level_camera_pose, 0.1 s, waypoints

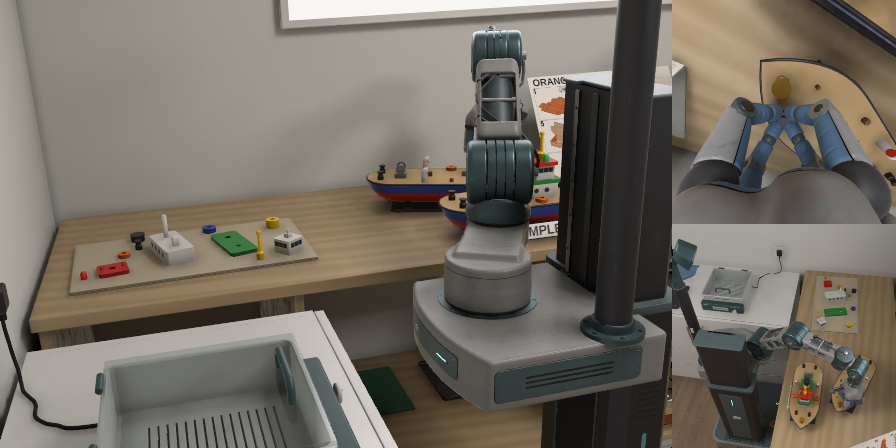R 346 463 1742, 1 100 0, -99 1 11, 9, tips 0 -15 157, 14 0 157, 0 12 157, -14 0 157. Base. Camera 557, -1 32 95, 100 4 0
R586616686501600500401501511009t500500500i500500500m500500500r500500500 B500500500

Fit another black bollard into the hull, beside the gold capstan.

R586616686500600500401500511013t500497500i503500500m500503500r497500500 B500500499
